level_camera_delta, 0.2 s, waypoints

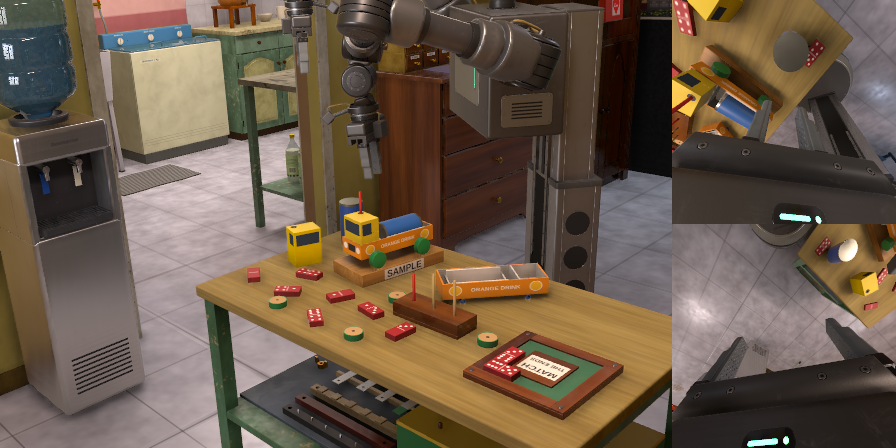R -94 271 1919, 0 100 0, 10 0 -99, 110. L 60 485 1694, 11 99 -6, 46 0 89, 34. Base. Camera 666, -2 34 94, 100 5 0

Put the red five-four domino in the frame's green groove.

R500500500 L464543579493523489500
